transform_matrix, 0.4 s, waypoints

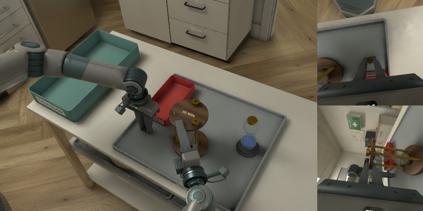R 611 167 184, 36 93 0, 0 0 -100, 10. L 561 340 20, 0 0 -100, -40 91 0, 23. Base. Camera 309 -376 1015, 27 60 -76, 84 -52 -11
right matrix: 0.932 -0.004 0.363 0.611 -0.363 0.002 0.932 0.167 -0.004 -1.000 0.001 0.184; gripper: 0.010
left matrix: -0.915 -0.404 0.000 0.561 -0.404 0.915 0.000 0.340 0.000 0.000 -1.000 0.020; gripper: 0.023
base: 0.000 0.000 0.000

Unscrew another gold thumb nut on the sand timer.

right matrix: 0.932 -0.004 0.364 0.611 -0.364 0.001 0.932 0.166 -0.005 -1.000 0.000 0.182; gripper: 0.000
left matrix: -0.914 -0.405 0.000 0.562 -0.405 0.914 0.000 0.340 0.000 0.000 -1.000 0.021; gripper: 0.035
